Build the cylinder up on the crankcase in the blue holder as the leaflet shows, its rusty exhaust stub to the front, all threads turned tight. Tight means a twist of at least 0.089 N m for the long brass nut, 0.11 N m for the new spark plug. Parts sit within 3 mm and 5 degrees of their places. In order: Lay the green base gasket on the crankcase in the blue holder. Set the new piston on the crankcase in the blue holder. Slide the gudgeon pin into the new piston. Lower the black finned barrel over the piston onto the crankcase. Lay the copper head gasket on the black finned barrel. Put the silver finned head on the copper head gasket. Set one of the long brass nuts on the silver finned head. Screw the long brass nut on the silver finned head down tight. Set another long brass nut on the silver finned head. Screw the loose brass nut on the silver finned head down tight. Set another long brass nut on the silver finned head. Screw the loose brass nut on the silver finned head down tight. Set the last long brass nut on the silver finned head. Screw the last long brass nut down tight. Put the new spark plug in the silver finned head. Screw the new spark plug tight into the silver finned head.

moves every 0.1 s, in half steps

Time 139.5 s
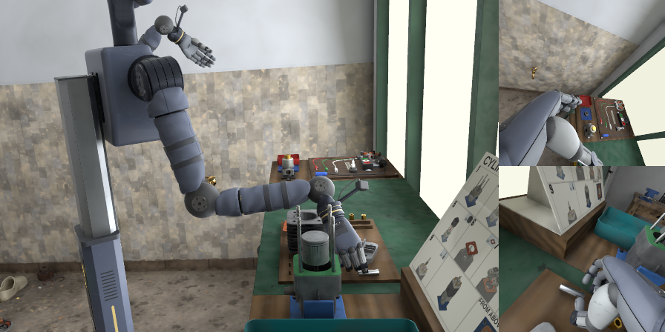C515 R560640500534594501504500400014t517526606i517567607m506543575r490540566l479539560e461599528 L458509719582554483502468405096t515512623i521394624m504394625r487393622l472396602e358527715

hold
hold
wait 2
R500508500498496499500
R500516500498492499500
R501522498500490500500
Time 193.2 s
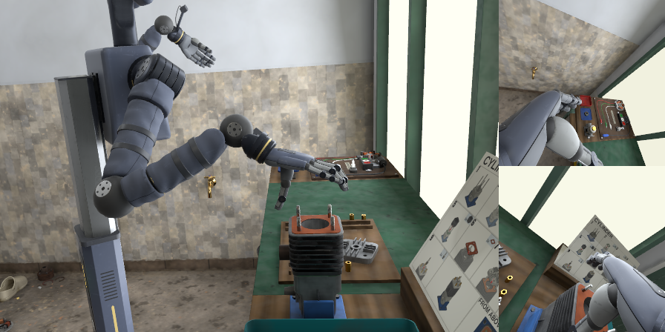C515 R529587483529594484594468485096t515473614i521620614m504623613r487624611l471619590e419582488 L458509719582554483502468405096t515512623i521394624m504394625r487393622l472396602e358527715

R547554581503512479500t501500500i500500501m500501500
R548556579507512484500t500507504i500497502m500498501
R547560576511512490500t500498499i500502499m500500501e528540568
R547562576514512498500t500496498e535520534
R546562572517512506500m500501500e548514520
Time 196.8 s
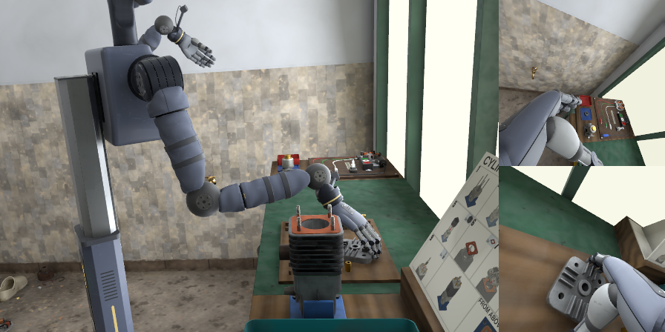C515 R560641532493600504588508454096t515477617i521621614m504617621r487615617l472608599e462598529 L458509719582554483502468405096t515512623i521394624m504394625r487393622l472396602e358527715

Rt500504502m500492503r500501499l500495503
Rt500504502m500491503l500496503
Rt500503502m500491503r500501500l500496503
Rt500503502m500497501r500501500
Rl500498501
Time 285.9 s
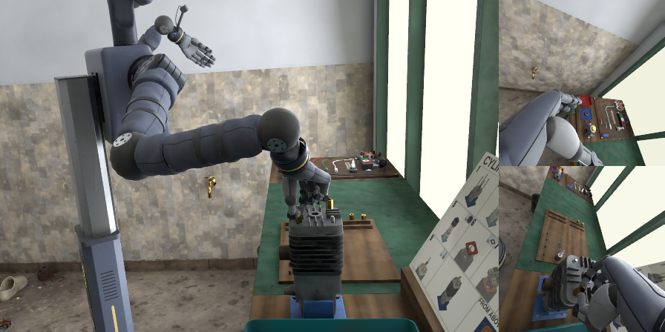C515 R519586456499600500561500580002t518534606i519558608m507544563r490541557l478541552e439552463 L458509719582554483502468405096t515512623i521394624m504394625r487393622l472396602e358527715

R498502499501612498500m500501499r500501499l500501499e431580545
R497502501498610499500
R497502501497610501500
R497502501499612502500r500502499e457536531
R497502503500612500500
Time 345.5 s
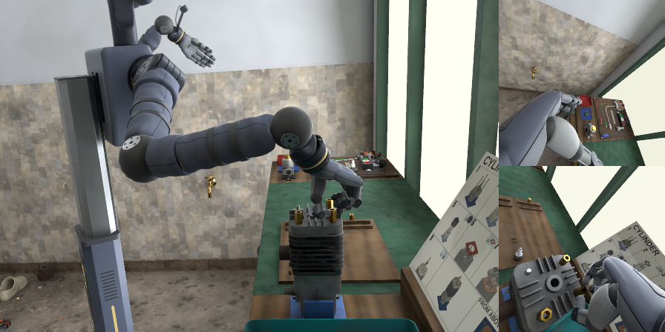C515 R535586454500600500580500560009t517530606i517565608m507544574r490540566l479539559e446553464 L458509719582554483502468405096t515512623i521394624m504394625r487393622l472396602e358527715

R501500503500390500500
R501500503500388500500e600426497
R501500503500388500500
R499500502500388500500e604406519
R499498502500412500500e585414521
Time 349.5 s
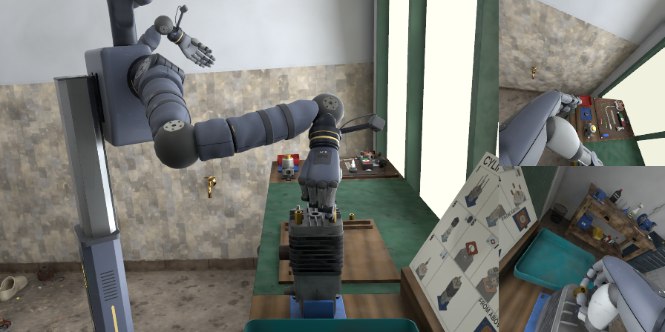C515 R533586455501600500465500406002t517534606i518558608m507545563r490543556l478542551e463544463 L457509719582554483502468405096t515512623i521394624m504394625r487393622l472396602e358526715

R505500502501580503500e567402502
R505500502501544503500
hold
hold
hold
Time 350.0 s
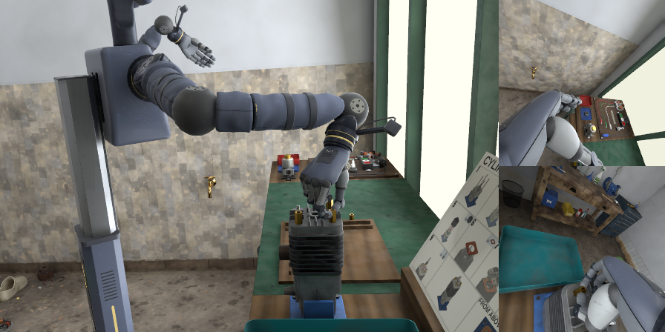C515 R534586455500600500433500425002t517534606i518558608m507545563r490543556l478542551e472531464 L457509719582554483502468405096t515512623i521394624m504394625r487393622l472396602e358527715

R504500500500498500500t501504498i501494497
R504500500500490500500t500501500i500499500
R503502499502450501500t500498500i500501500e466514489
R502502496502410501500t500497500i500503500
R500500496500392500500t500496500i500503499e412558486
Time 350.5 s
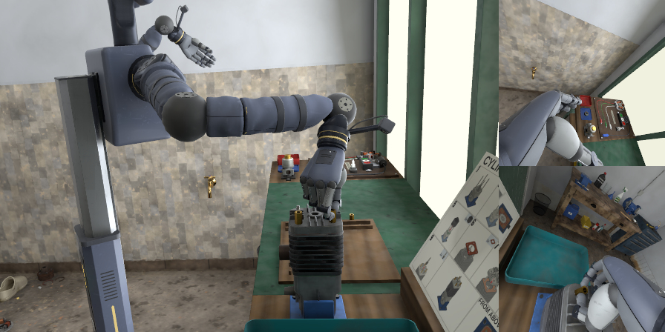C515 R534587455500600500463501407005t517533606i518560609m507545563r490543556l478542551e464535462 L458509719582555483502468405096t515512623i521394624m504394625r487393622l472396602e358527715

R499498497500388500500t500496500i500503499e403574495
R500500500500388500500e402582508
R500502500500388500500t500499500i499503500m500499503r500498502l500499502
R503502499500388500500m500499506r500499503
R503502499500390500500t500501501i500501500r500498507l501498505
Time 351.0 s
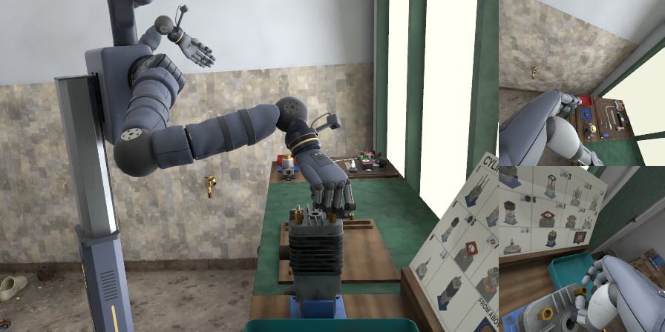C515 R534586454499600500562501422010t517529606i517565608m507544566r490542558l478541553e439550462 L458509719582554483502468405096t515512623i521394624m504394625r487393622l472396602e358527715

R503502499501396498500m500500506r500500505l501499503
R502502501501404498500m500500506r500500502e466486498
R502502501501410498500r500500502l500500502
R504502500503412499500e507498499
R504500500503412499500e532524506
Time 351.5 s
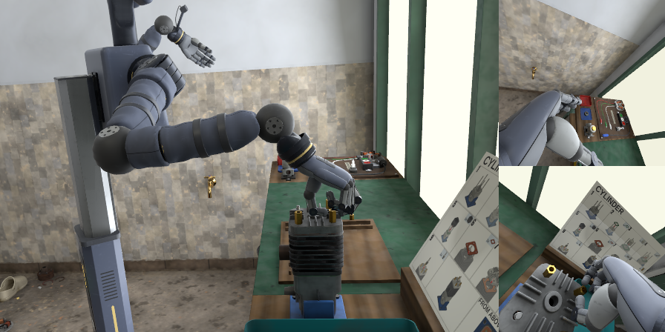C515 R535587454500600500600500500010t517530607i518565608m507544574r490541563l478540557e433548462 L458509719582554483502468405096t515512623i521394624m504394625r487393622l472396602e358527715

R504500502500408500500r500500502l500500502e557536510
R503500503500402500500e578528511
R503500503500394500500r500499501
R503500503500390500500r500499501l501499501
R501500503500388500500e599434495
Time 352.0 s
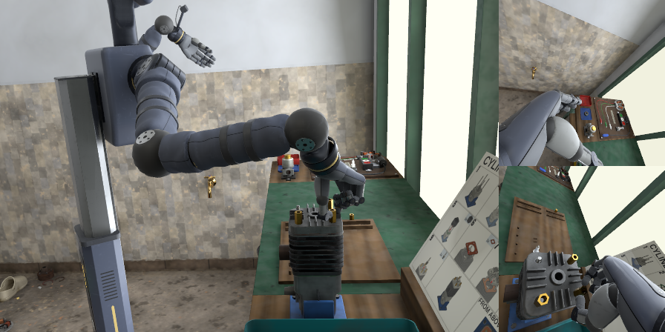C515 R535587455500600500559500581009t517530607i518565608m507544574r490540566l478540559e453549463 L458509719582554483502468405096t515512623i521394624m504394625r487393622l472396602e358527715

R501500503500388500500
R501500503500390500500
R499498502500394500500e601402520
R498498499498428499500
R496500498498470499500
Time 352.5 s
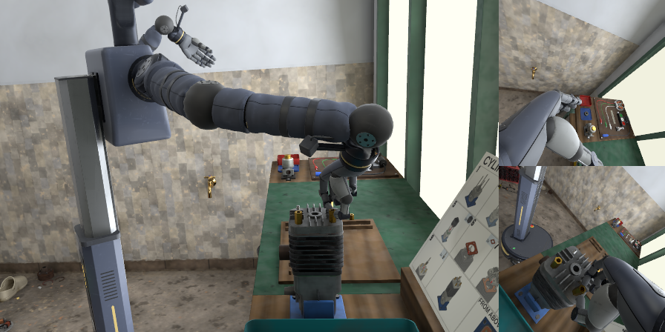C515 R536587455500600500471500596009t517530607i518565608m507544574r490540566l479539560e478528466 L458509719582555483502468405096t515512623i521394624m504394625r487393622l472396602e358527715

hold
hold
hold
hold
Rt500505500i500495500
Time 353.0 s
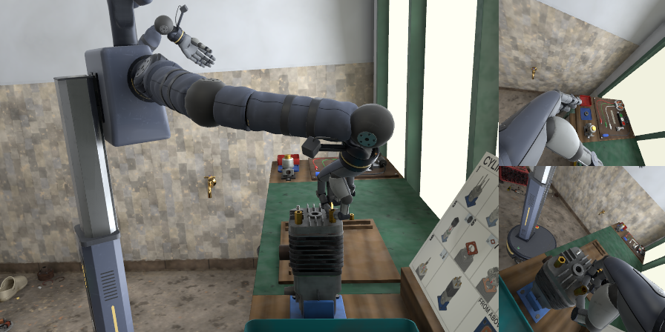C515 R535587455500600500468500595009t517530607i518565608m507544574r490540566l479539560e478528466 L458509719582554483502468405096t515512623i521394624m504394625r487393622l472396602e358527715

hold
Ri500495500
Rt501498500i501494500
R500500500t501497500i501494500
Rt500499499i500498499
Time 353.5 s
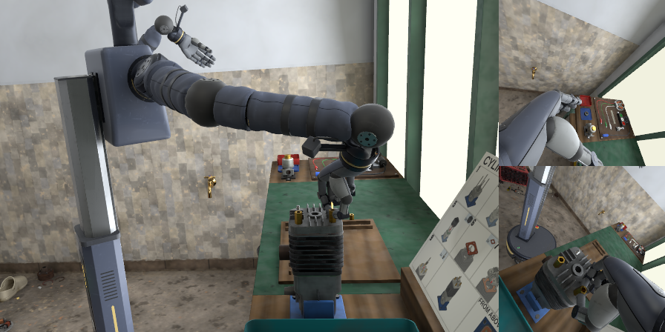C515 R535587455500600500468500595004t518532607i518558609m507544574r490540566l479539560e478528466 L458509719582554483502468405096t515512623i521394624m504394625r487393622l472396602e358527715

Rt500504497i501496496m500500498r500500498l500500498
Rt501508496i502493494m500500497r500500497
R501500498500518500500t501508496i502492495m500500497r500500497l501500497
R501500498500560500500t501508497i502490495m500500497r500500497
R501502498500596500500m500500497r500500497l501501497e415592483
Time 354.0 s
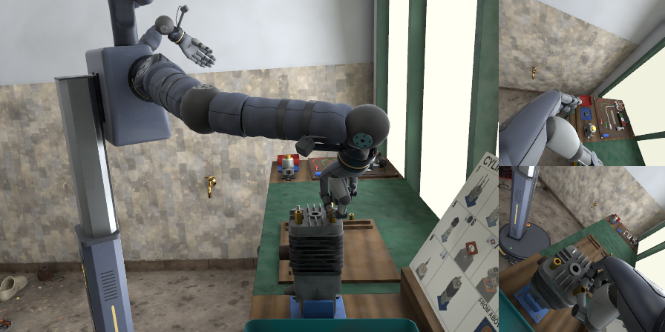C515 R536587455500600500487500599002t518534605i520557607m507544570r490540563l479539557e473533464 L458509719582555483502468405096t515512623i521394624m504394625r487393622l472396602e358527715

R498500495500610500500m500500497r500500497
R497500497500612500500i500491495m500500497r500500497l500500498
R496502498500614500500m500500497r500500497l500500498e394564500
R496502498501614498500
R496500498498612499500m500500497r500501498l500501498
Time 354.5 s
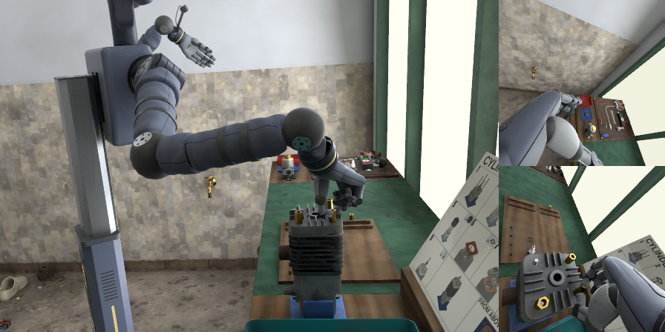C515 R535587454500600500579500561002t518534606i518558608m507544565r491540558l479540553e447553464 L458509719582554483502468405096t515512623i521394624m504394625r487393622l472396602e358527715

R497500501500610500500e431540517
R497500501501606498500
R497500503498604499500m500501499r499501499l500501499
R498502504498604499500
R498502504500604500500
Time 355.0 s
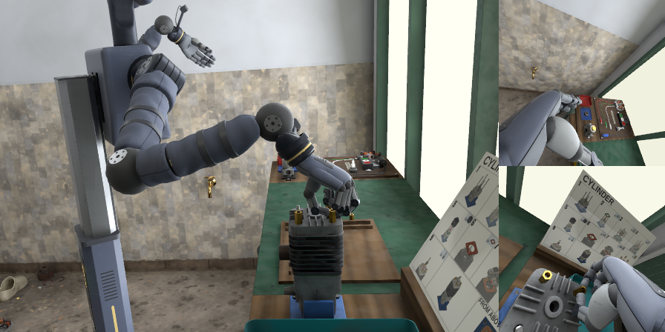C515 R534587454500600500594500466002t518534606i518558608m507545563r490541557l478541551e435561468 L458509719582554483502468405096t515512623i521394624m504394625r487393622l472396602e358527715

R498502504500608500500r500502499
R500502504499610502500
R502500505499612502500
R502500505499608502500
R502500505499592502500e580490508
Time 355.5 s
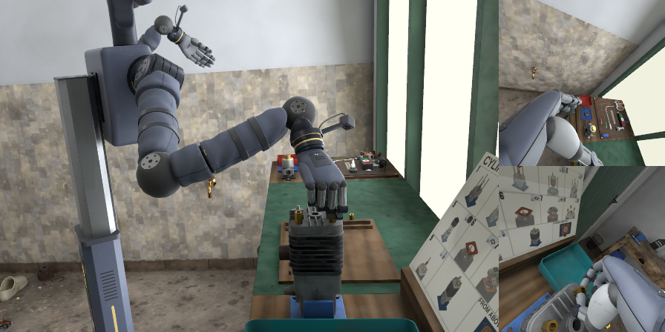C515 R533587454501600500520500402002t518534606i518558608m507545563r490543556l478541551e452564470 L457509719582554483502468405096t515512623i521394624m504394625r487393622l472396602e358527715

R503500503499572502500e558450483
R503500503499564502500e546394457
R504500502501570503500e553360456 Le502502501
R504500502502584501500e570362477
R505500502501584503500e571392499
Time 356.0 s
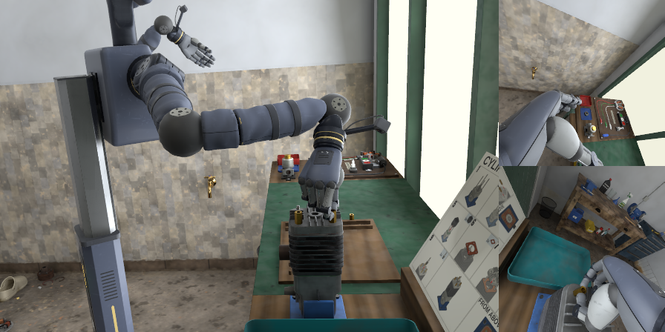C515 R533587455501600500452500412002t517534606i518558608m507545563r490543556l478541551e467538463 L457509719582554483502468405096t515512623i521394624m504394625r487393622l472396602e358527715

R505500502501552503500
hold
hold
hold
Rt501505498i501493497
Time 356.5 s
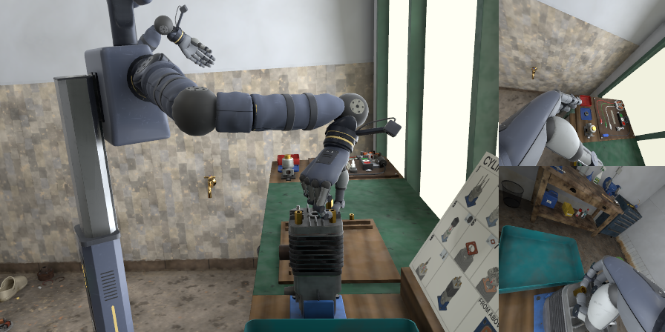C515 R534587455500600499433500425002t517534606i518558608m507545563r490543556l478541551e472532464 L457509719582554483502468405096t515512623i521394624m504394625r487393622l472396602e358527715

R504500500502488501500t500501499i500498499
R503500499502450501500t500499500i500501500e466516489
R503500497502410501500t500497500i500502500
R500500496500392500500t500495501i500503499e410558485
R499500497500388500500t500495500i500503499e401572495
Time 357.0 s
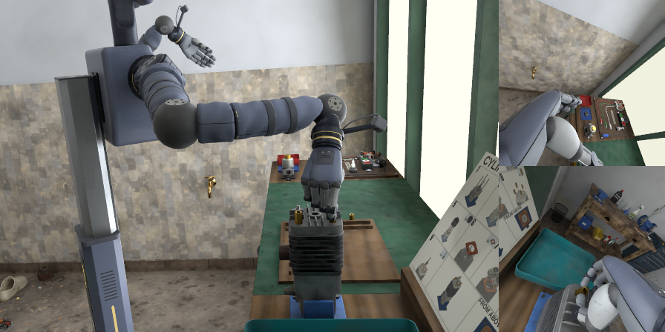C515 R534587455500600500483500401007t517531606i518561609m507545563r490543556l478541551e460539461 L458509719582555483502468405096t515512623i521394624m504394625r487393622l472396602e358527715

R500500500500388500500t500498500e402582508
R500500500500390500500i499503500m500499504r500499502l500499502
R501502498500390500500m500498507r500498506l500498505
R503502499501390498500i500501500m500498507r500499504l500499504
R503502499501396498500m499500506r500497504e443492500
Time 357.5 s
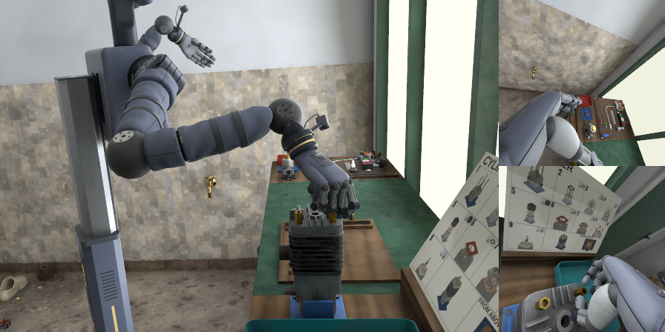C515 R534587454499600500577501436010t517529606i517565608m507543569r490541560l478540555e436551463 L458509719582554483502468405096t515512623i521394624m504394625r487393622l472396602e358527715

R503502499501404498500m499501505r500498504l500500502
R502502501503408499500m500501503
R504502502503412499500m500500502e509502500
R504500500500414500500r500501502l501500502e532524506
R504500502500408500500e557532510
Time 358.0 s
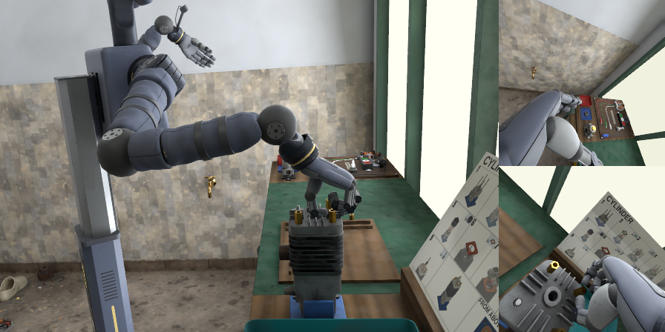C515 R535587454500600500599500515010t517529606i518565608m506543574r490540565l478540557e435550462 L458509719582554483502468405096t515512623i521394624m504394625r487393622l472396602e358527715

R503500503502400501500
R503502503500394500500l500500501
R503500503500390500500
R501500503500390500500l500499501
R501500503500390500500e606430504
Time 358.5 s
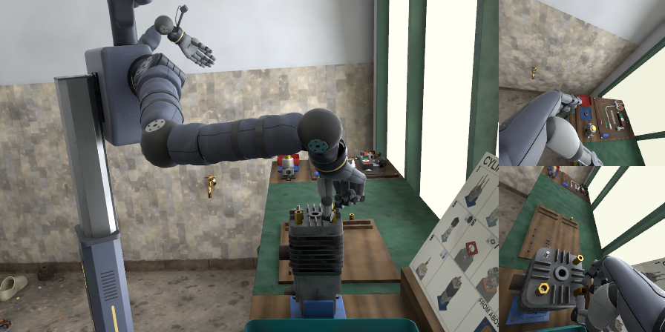C515 R535587455500600500541500591010t517529606i518565608m506543574r490540566l478539559e458544462 L458509719582554483502468405096t515512623i521394624m504394625r487393622l472396602e358527715

R501500503500396500500
R499498502500404500500e592420520
R498498499500424500500
R498498499500460500500
hold
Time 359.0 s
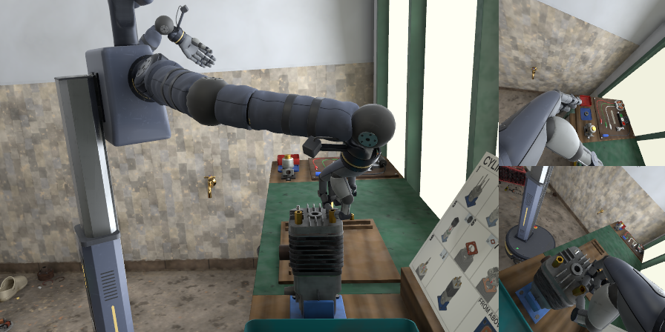C515 R536586456500600500469500595010t517529606i518565608m506543574r490540566l478539560e479527466 L458509719582554483502468405096t515512623i521394624m504394625r487393622l472396602e358527715

R496502498
hold
hold
Rt500502501i500497500
Rt500505501i500495500
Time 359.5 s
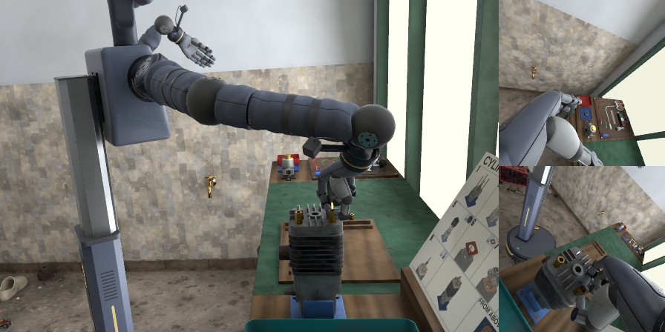C515 R535587455500600500468500595009t517530606i518564608m506543574r490540566l478539560e479527466 L458509719582554483502468405096t515512623i521394624m504394625r487393622l472396602e358527715

Ri500494499
Rt500503500i501494500
Rt501497500i501495500
Rt500498499i500499499
Rt501502498i501496497m500500499r500500499l500500499
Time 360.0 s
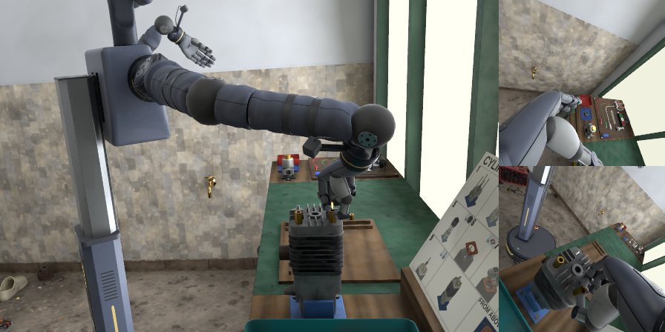C515 R535587456500600500468500595004t518531607i518558609m506543574r490540566l478539560e479527466 L458509719582554483502468405096t515512623i521394624m504394625r487393622l472396602e358527715

Rt500507496i501493495m500500497r500500497l501500497
Rt501508496i502492495
Rm500500497r500500497l501501497
R501500498500502500500t501508497i502490496m500500497r500500497l501501497
R499500497500536500500m500500497r500500497
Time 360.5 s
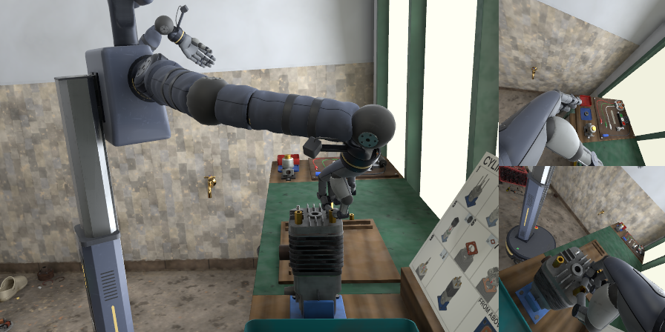C515 R536587456499600500469499595002t518534605i520558607m506543570r490540562l479540555e479527466 L458509719582554483502468405096t515512623i521394624m504394625r487393622l472396602e358527715

R499502497498580499500m500500497r500500497l500500498e424586479
R500502496498604499500m500500497r500500497l500500498
R498502495500610500500
R497502497500610500500m500500497r500501498l500501498
R496502498500610500500
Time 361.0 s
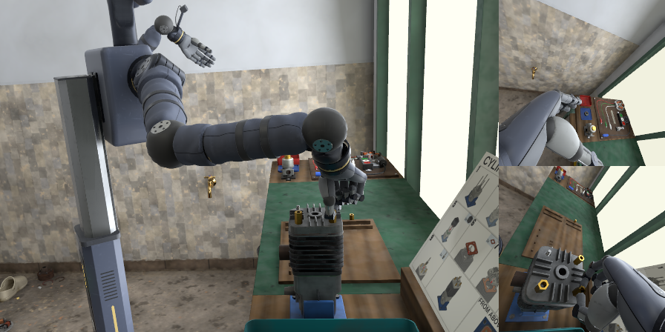C515 R536587455499600500554500584002t518534606i520557608m506543566r491540558l479540552e455548463 L458509719582554483502468405096t515512623i521394624m504394625r487393622l472396602e358527715

R496502498500610500500
R496502500500610500500i500491494m500501498r499501499l500501499
R496502500498608499500e434542518
R495502502498606499500e458544525
R497502503501606498500m500501500r500502499
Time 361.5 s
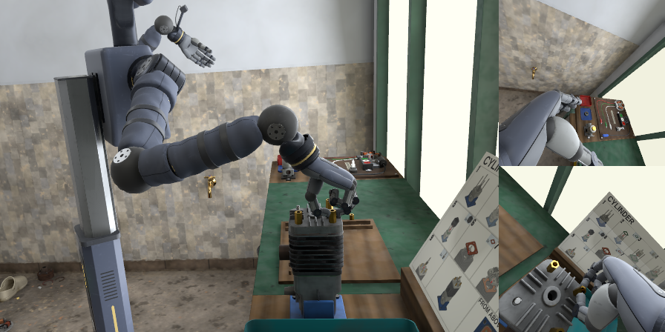C515 R535587454499600500600501499002t518534606i518558608m506544563r490542556l478542551e437561467 L458509719582554483502468405096t515512623i521394624m504394625r487393622l472396602e358527715

R498502504501606498500
R498502504500608500500
R498500504499610502500
R500500504499610502500e565502503
R502500505500608500500e578490498 L502500501
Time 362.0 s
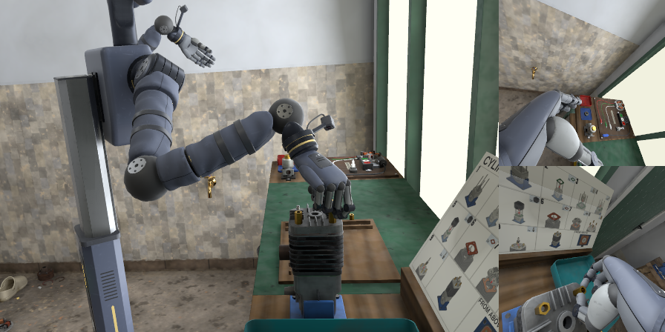C515 R534587454500600501553501415002t517534606i518558608m506545563r490543556l478542551e444565470 L458509719582554483502468405096t515512623i521394624m504394625r487393622l472396602e358527715

R502500505498594499500
R503500503497574501500
R503500503499560502500e553472495
R504500502502554501500e538418465
R504500502502536501500e524418462 Le503504499
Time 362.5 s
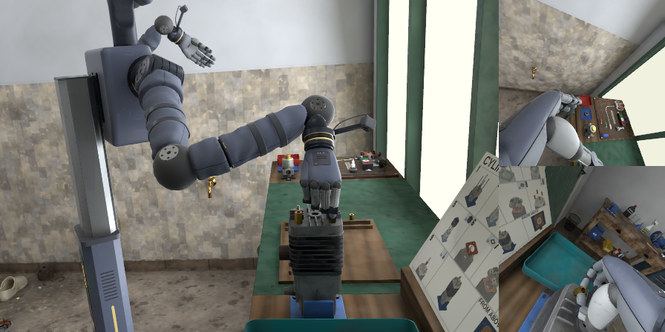C515 R533587455501600500487500401002t517534606i518558608m506545563r490543556l478542551e459557468 L458509719582554483502468405096t515512623i521394624m504394625r487393622l472396602e358527715

R504500502499516502500
hold
hold
R504500502502498501500t502506497i502491495e500488496
R504500502502490501500t501503499i501496498e492488494
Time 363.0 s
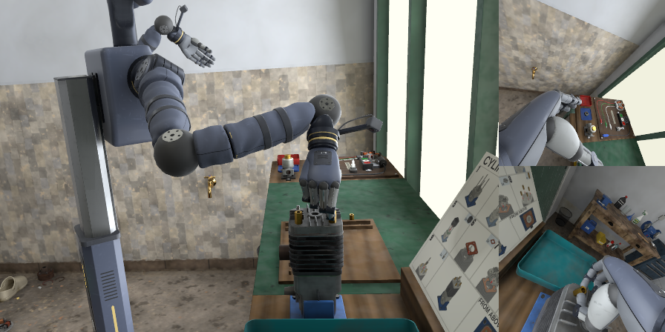C515 R533587455500600500480500402002t517534606i518558608m506545563r490543556l478542551e460551465 L457509719582554483502468405096t515512623i521394624m504394625r487393622l472396602e358527715

R504500500500454500500t500499500i500501500
R504502500500416500500t500498500i500502500e426508488
R503502499500398500500t500496501i500503500
R501500498502396501500t500496500i500503499
R501498498500396500500i499503500
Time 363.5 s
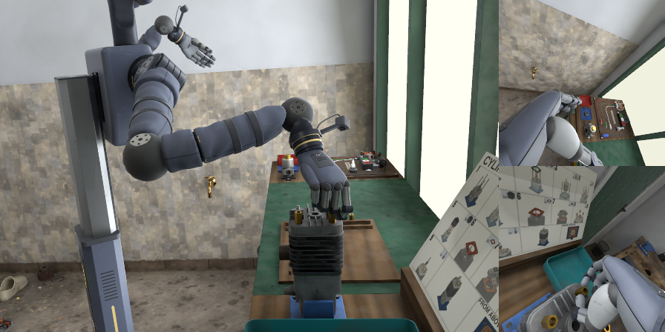C515 R534587455499600500550501413008t517530606i518561608m506545563r490543556l478542551e443553464 L458509719582554483502468405096t515512623i521394624m504394625r487393622l472396602e358527715

R501500498501396498500t500499500i499503500m500499505r500499502l500499501
R501500498501398498500m500498507r500498506l500498505 L503500499
R502500496501400498500m500498508r500498504l500499504
R503502499503402499500m500500506r500497504l500499503
R504500502503404499500r500498504l501498503e518494495 L499500502
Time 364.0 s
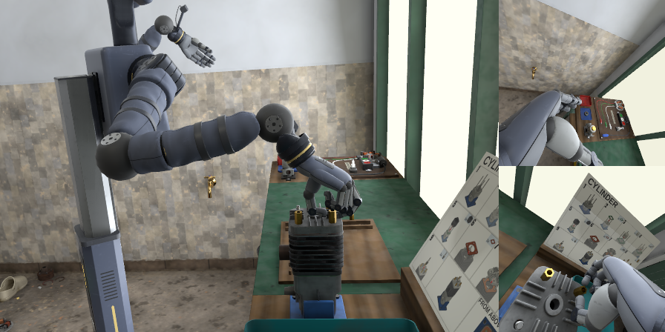C515 R534587454499600500599501490010t517529606i517564608m506543572r490540561l478540555e433551463 L458509719582554483502468405096t515512623i521394624m504394625r487393622l472396602e358527715

R505500502501404498500e544518505
R504500502500402500500m500500502l501499502e568526509
R503500503500400500500r500501501l500500501
R503500503500396500500m500500501r500501501l500501501
R501500503500396500500r500501501
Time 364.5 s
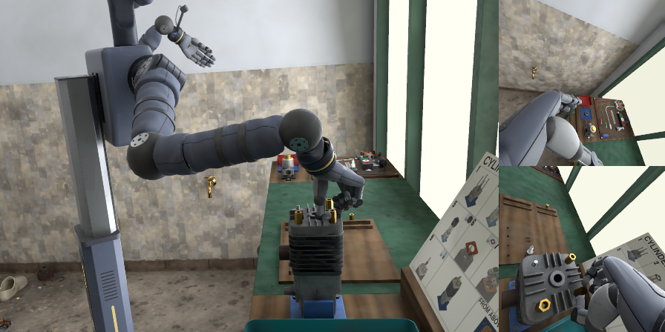C515 R535587455500600500568500573010t517529606i517565608m506543574r490540565l479538558e450551463 L458509719582554483502468405096t515512623i521394624m504394625r487393622l472396602e358527715

R501498503500396500500r500501501l500501501e596434497
R500498500500424500500r500500501
R501498498500466500500
R498500499500492500500 L498500499
hold
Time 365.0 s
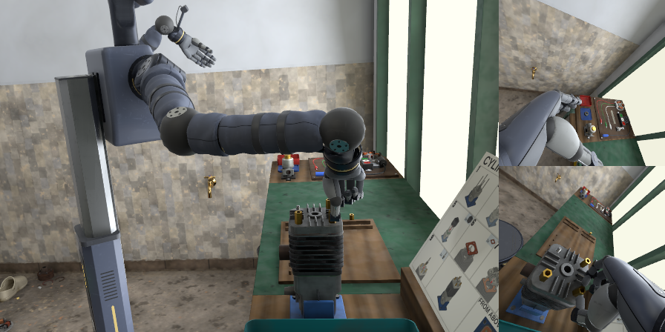C515 R536587455500600500520500598010t517529606i517565608m506543574r490540566l478539559e465541463 L458509719582554483502468405096t515512623i521394624m504394625r487393622l472396602e358527715

hold
hold
Rt500505500i501495500
hold
Ri501495500
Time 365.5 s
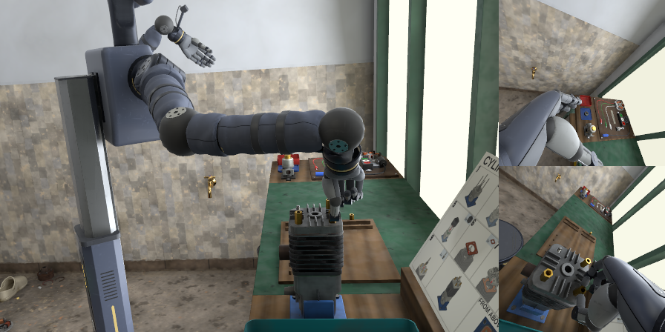C515 R536587455500600500520500598005t517533607i518561608m506543574r490540566l478539559e465541463 L458509719582554483502468405096t515512623i521394624m504394625r487393622l472396602e358527715

Rt500501500i500494500
Rt500497500
Rt500499499i500498498
Rt501504497i501496496m500500498r500501498l501500499
Rt501508496i502493495m500500497r500500497l501500497
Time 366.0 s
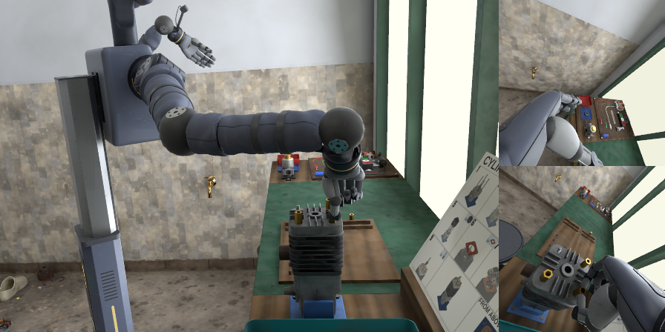C515 R536587455500600500520500598003t517532606i518558608m506543574r490540565l479539559e465541463 L458509719582554483502468405096t515512623i521394624m504394625r487393622l472396602e358527715

R501500498500510500500t501508496i502492495m500500497
R498502499500546500500t501508497i502490496m500500497r500500497l501500497
R498502499498582499500m500500497r500500497e419546494
R496500498500598500500m500500497l500500498
R496502498500602500500m500500497r500500497l500500498
